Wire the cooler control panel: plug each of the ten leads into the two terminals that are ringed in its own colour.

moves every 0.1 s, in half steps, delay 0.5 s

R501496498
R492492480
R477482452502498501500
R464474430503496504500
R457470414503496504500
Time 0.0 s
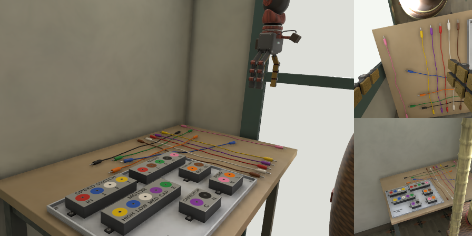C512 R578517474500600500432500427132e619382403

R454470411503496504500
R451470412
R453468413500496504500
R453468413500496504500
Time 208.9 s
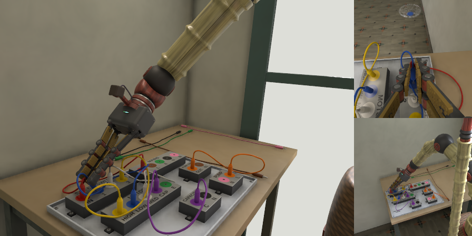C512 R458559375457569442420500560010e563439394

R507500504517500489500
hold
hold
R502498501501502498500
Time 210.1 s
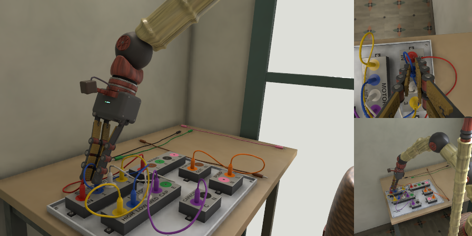C512 R460559377477592470420500560009e561434384

R500498500500500500510
R500496500500500500508
hold
hold
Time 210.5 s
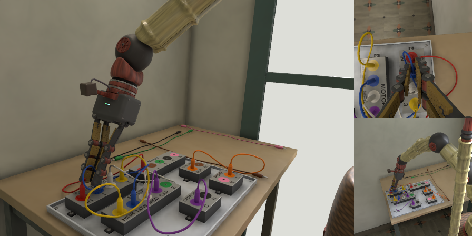C512 R459560376476592470420499560009e560435384

hold
hold
hold
hold
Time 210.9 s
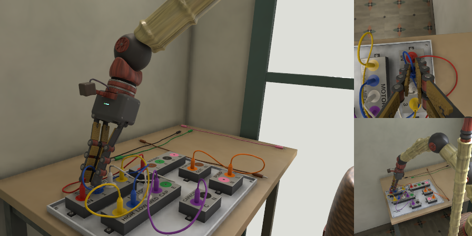C512 R459560376477592470420500560009e560435384

hold
hold
R507490504504500497500
R512486506508500493500
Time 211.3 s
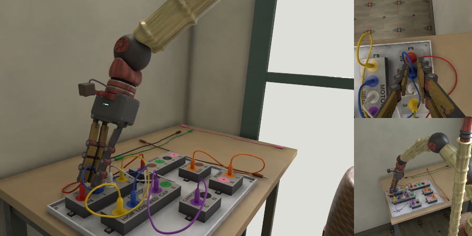C512 R459560376477592470420500560017e561435384

R512484508508500493500
R510488507507500495500
hold
R504496502
hold
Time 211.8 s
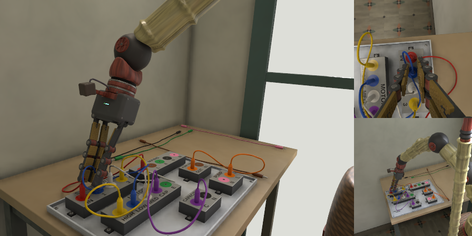C512 R459559377477593470420500560017e561434384

R502496501500500500482
hold
hold
R504496500
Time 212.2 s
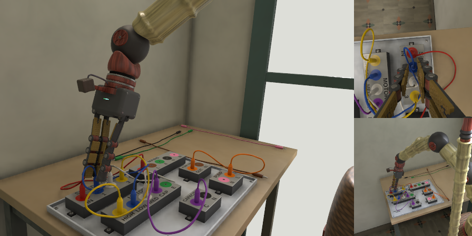C512 R461557378481595475420500560017e561433383

hold
hold
hold
hold
hold
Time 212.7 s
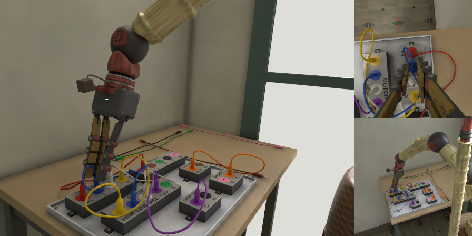C512 R461557378481595475420500560014e561433383

hold
hold
hold
R502502501
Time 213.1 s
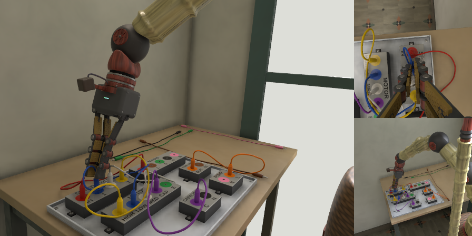C512 R461557378481595475420500560002e561433383

R503506499
R503510499
R504516497
R504522497
R505526496
R506528497
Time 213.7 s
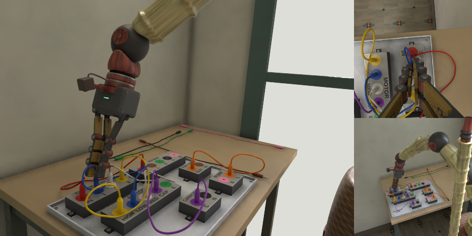C512 R461557378481595475420500560001e561433383

R507532499
R508534497
R506534497
Re478514500
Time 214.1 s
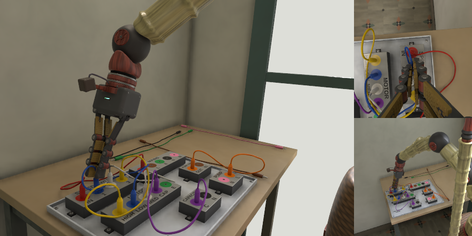C512 R461557378480595475420500560001e561434383

hold
hold
R505522498
R505514498
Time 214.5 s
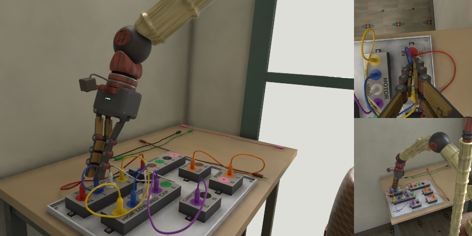C512 R461557378480595475420499560001e561434383

R507516499
R509522500
R508528497
R507532495
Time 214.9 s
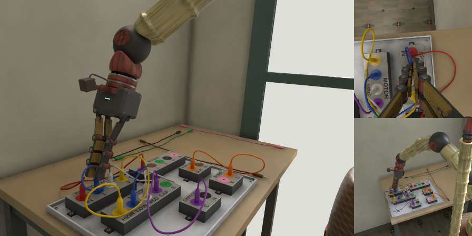C512 R461557378480595475420499560001e560434383

R508532493
R509530496
R508532497
R505534498
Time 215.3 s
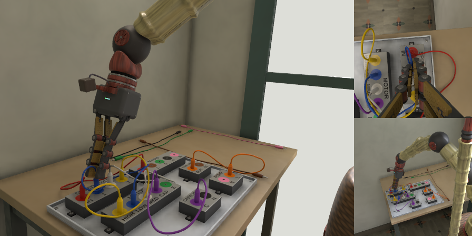C512 R461557378480595475420499560001e561433383

hold
R508536497
hold
hold
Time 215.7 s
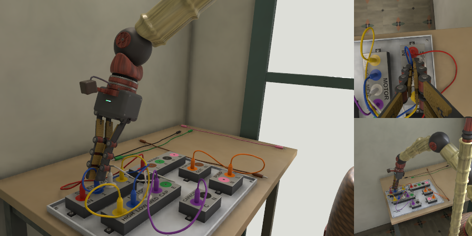C512 R461558378480595475420499561001e561434383

R504512497
R500494500
R500490500
hold
hold
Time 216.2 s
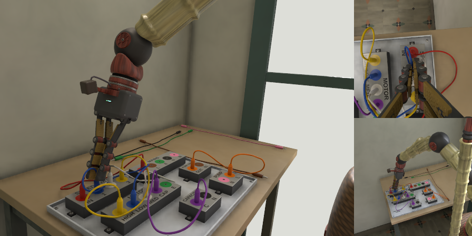C512 R461558378480595474420499560001e560434383

R503490499501500503516
hold
hold
hold
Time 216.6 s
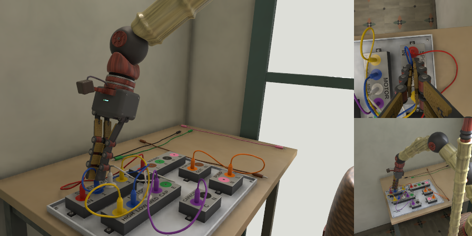C512 R461558378482595475420501560001e560434383

hold
hold
R502498501
hold
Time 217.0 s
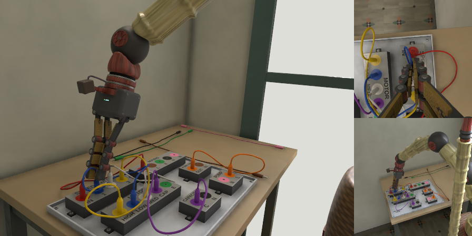C512 R461558378482595475420500560001e561433383

R504496505
R511494510
R512494511
hold
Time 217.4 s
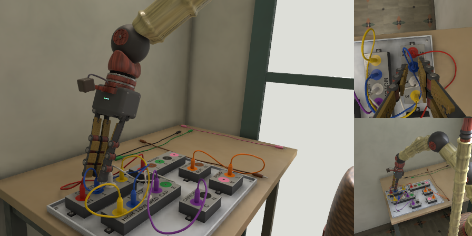C512 R461557378481595475420500560022e561433383

hold
R503498499
hold
R502476496
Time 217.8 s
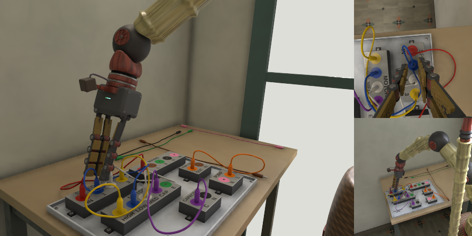C512 R462557379481595475420500560022e562432383

R496444491
R504414493508504493500
R525400504521516482500
R554410521526528475500
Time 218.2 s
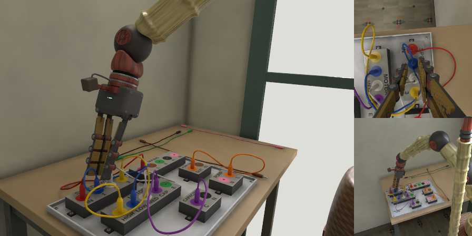C512 R462557380481595475420500560022e562432383

R585440535524536476500
R605468545516540481500
R612484549511540488500
R614494550506540492500
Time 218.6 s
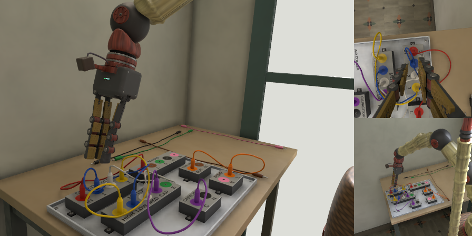C512 R463544379484597480422500563022e565428382

R614498550505538491500
R612498549503538490500
R612498549503538490500
R613498547502538492500
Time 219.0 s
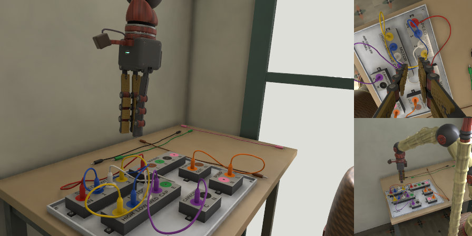C512 R481533386496600497442500581022e576419378

R615498548502538492500
R614500550502540492500
R612502549500538491500
R610512548501536489500
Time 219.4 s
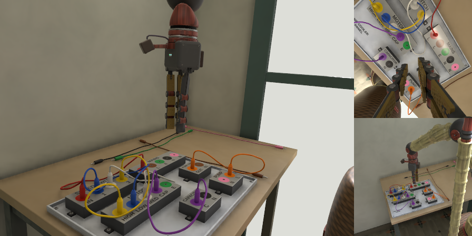C512 R505533397501600500468500595022e592411380

R607528546501536489500
R598550542500534491500e505500516
R587570536500530491500e484508526
R570584530500524491500e465518533
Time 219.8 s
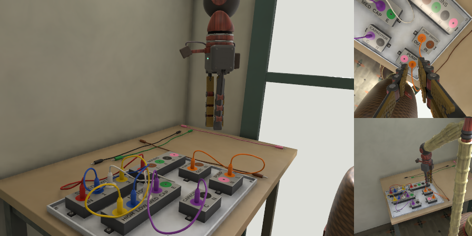C512 R529533407505600499496501600022e607406381

R552590520499518493500e454526537
R537580515500512496500e454526537
R528560510501508498500e462522530
R521536504501504498500e475516518
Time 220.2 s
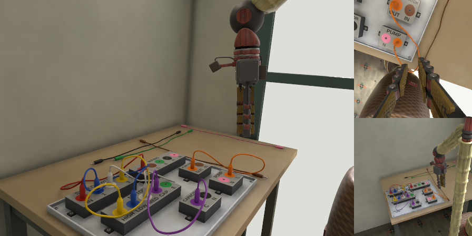C512 R550542417510599497522501598022e614404383

R511514501e486508509
Re492504503
hold
hold
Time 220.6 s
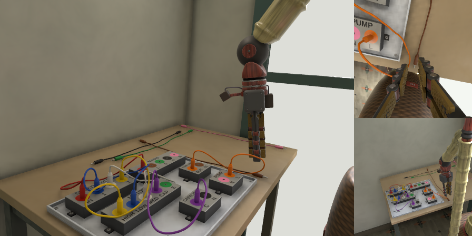C512 R560560421514599494534501594022e607409391

R499508506503504508500
R495520509507506517500
R495528509508506520500
R495528506507506517500
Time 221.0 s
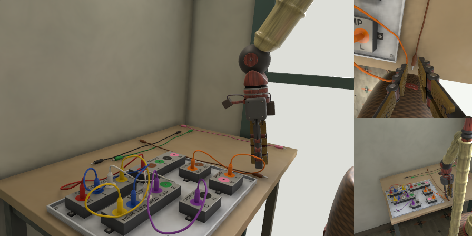C512 R562564422515599494535500594022e604411393

R497526505505504512500
R499522502
R502512501
R502508501502502501478
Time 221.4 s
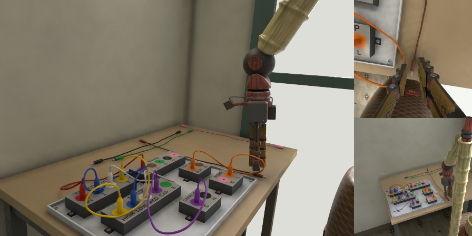C512 R561567423507600497538500593022e605411393

hold
hold
hold
hold
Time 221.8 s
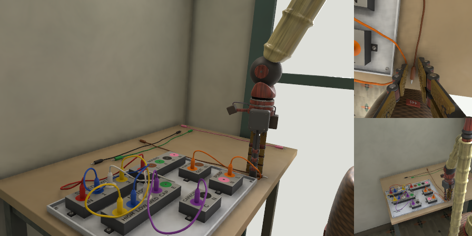C512 R560572424500600499540501592022e604412395

hold
hold
hold
hold
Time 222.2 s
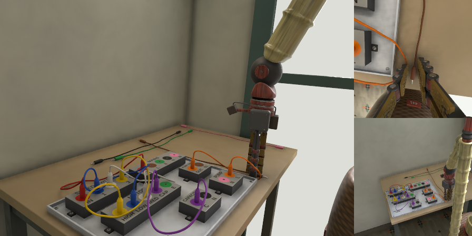C512 R560572423500600499540501592018e604413395

hold
R500466500502484501500
R494426499503466504500
R490396497503454508500
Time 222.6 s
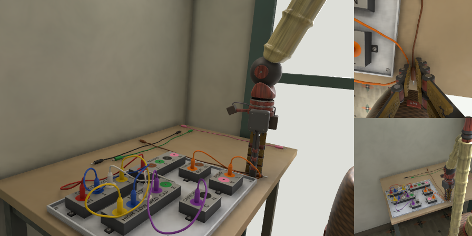C512 R559572424500600499540501591010e603413395

R487388495502448510500
R479402496499442511500
R472424497497436510500
R470446498495434509500
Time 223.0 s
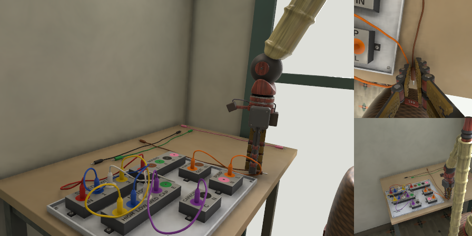C512 R559567424499600500533500594010e606411394

R470458498495434509500
R470468498494436511500
R470472498494436512500
R471478499493434510500
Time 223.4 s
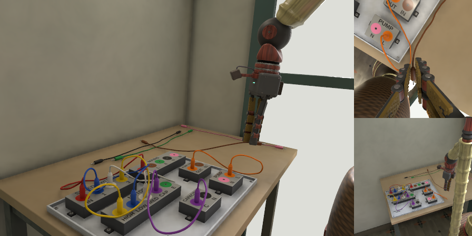C512 R555546423491600500492500600010e622404383

R471482499491434509500
R469488500489434508500
R468490501489436508500
R470492502490436506500
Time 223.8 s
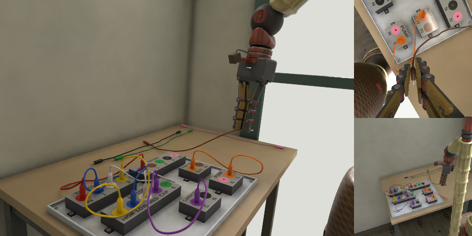C512 R548538422487599491446501584010e624403382

R470492500489434503500
R469494500489434503500
R468498501488436501500
R467498503488436501500
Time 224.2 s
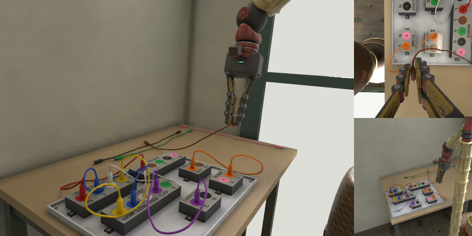C512 R540535422489597478412501547010e617405387

R467496503489436499500
R468496501490436497500
R466498500490436497500
R465498502489436494500
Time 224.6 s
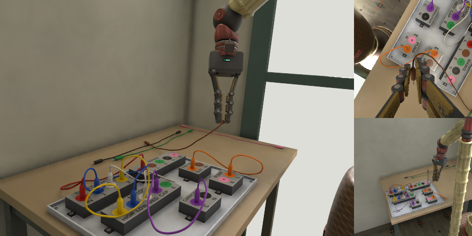C512 R533534422501594467400501500010e605409395

R465498502490436493500
R465498502492436494500
R465496502495436493500
R466496500496436491500
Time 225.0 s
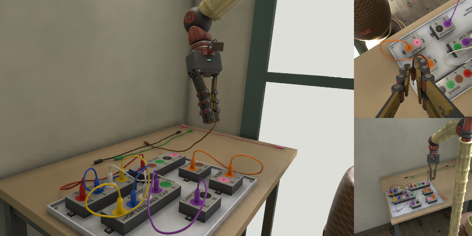C512 R525534423520591465412501452010e591416401

R466498500496436491500
R466500500498436490500
R464498499498436490500
R464498499500436491500
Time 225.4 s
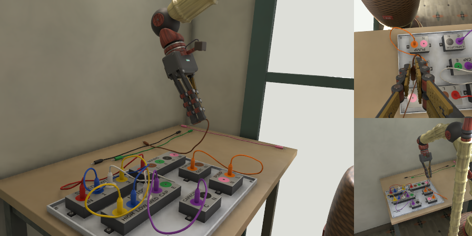C512 R516534423540587473445500416010e575425402

R467500499503436490500
R467500499503436490500
R470502498503438490500
R471502499504440493500
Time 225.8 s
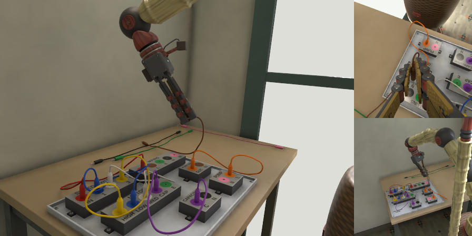C512 R508534424555583495491500400010e563433398

R472504497505440494500
R472506497507440495500
R475510496507442495500
R478512495506444497500
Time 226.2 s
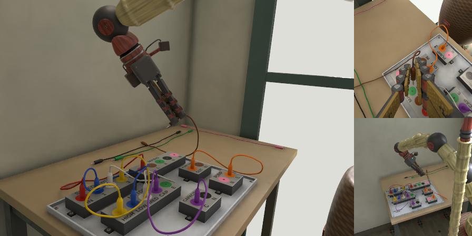C512 R499535423558578524539499408010e555438389

R479514496508444497500
R482516495508446497500
R484520496507448499500
R487524495506448501500
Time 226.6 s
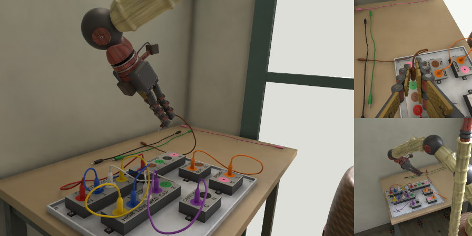C512 R492536423545573551575499434010e555438380

R489530494506450501500
R493538492508452502500
R497546492508454502500
R502544492506460501500
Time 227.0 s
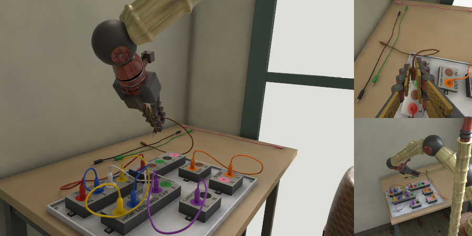C512 R487540422522568569595499470010e559434373

R505536491504470502500
R505520496501484503500
R504504500499494502500
hold
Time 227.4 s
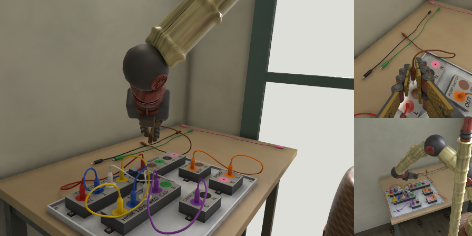C512 R484548420494564577600500508010e564431370

hold
hold
hold
R506502497
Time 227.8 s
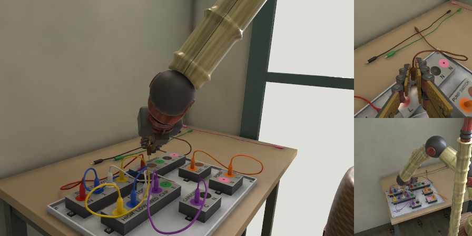C512 R484555419479561576597500526010e566432369

R510508494
R510508494
R507506495
R504508497
R503512499
